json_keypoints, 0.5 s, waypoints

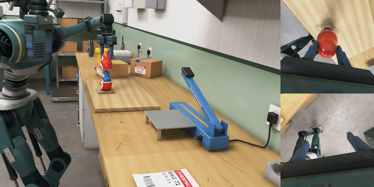R 313 -365 1222, 0 0 -100, 0 -100 0, 110. L 362 272 1112, 0 0 -100, 92 -39 1, 52. Base. Camera 813 -1259 1373, -15 95 -28, 98 17 5
{"right": {"points": [312.6, -365.1, 1342.0, 312.5, -300.1, 1222.0, 312.6, -430.1, 1222.1]}, "left": {"points": [362.0, 272.3, 1232.2, 395.6, 257.7, 1112.4, 329.3, 286.0, 1112.0]}, "base": [0.0, 0.0, 0.000]}

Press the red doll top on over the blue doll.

{"right": {"points": [312.5, -364.9, 1342.2, 312.5, -299.9, 1222.2, 312.7, -429.9, 1222.2]}, "left": {"points": [362.5, 272.2, 1205.0, 390.8, 259.8, 1085.2, 335.1, 283.1, 1084.8]}, "base": [-0.1, 0.1, 0.000]}
